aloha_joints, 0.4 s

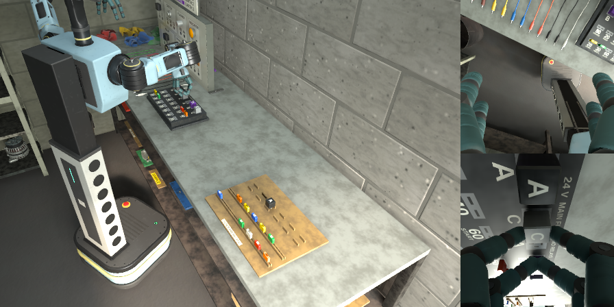R joints 91 11 -110 74 93 -97 87, 474 -111 920, -16 -41 -90, 91 -41 3, 20, tips 19 -18 129, 19 18 130, -19 5 126, -19 -5 126. L joints 153 53 -122 98 -52 107 -50, 401 271 1261, 0 0 -100, 0 -100 0, 112, tips 19 66 131, 19 -66 131, -19 -66 131, -19 66 131. Torso joints 730. Base. Camera -718 -1222 1828, 64 44 -63, 58 -82 1
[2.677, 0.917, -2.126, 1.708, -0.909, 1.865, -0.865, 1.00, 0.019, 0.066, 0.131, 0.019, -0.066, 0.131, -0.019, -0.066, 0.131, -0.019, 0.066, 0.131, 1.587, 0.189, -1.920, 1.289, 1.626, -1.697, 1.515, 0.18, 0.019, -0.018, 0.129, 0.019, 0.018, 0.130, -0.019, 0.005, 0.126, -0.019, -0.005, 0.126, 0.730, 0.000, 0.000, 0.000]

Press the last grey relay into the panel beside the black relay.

[2.678, 0.919, -2.126, 1.711, -0.909, 1.864, -0.864, 1.00, 0.019, 0.066, 0.131, 0.019, -0.066, 0.131, -0.019, -0.066, 0.131, -0.019, 0.066, 0.131, 1.589, 0.190, -1.920, 1.291, 1.625, -1.696, 1.519, 0.32, 0.019, -0.028, 0.130, 0.019, 0.028, 0.131, -0.019, 0.020, 0.129, -0.019, -0.020, 0.129, 0.731, 0.000, 0.000, 0.000]
